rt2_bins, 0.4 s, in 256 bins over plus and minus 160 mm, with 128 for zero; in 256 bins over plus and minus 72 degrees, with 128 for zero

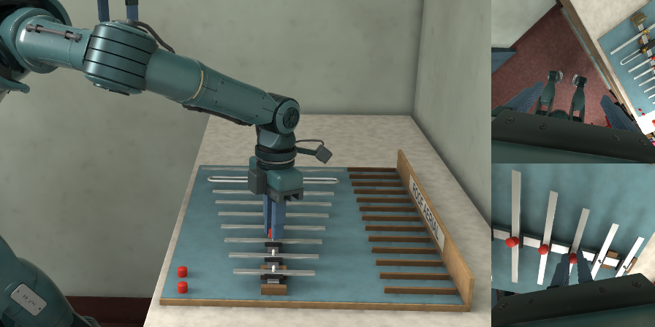R 332 -548 61, 0 0 -100, -24 -97 0, 15. L 352 -10 337, 0 0 -100, 0 -100 0, 110. Base. Camera -374 -1314 564, 60 72 -34, 77 -64 0

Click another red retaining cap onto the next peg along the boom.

0 128 128 118 128 128 128 255 128 128 128 128 128 128 0 128 128 128
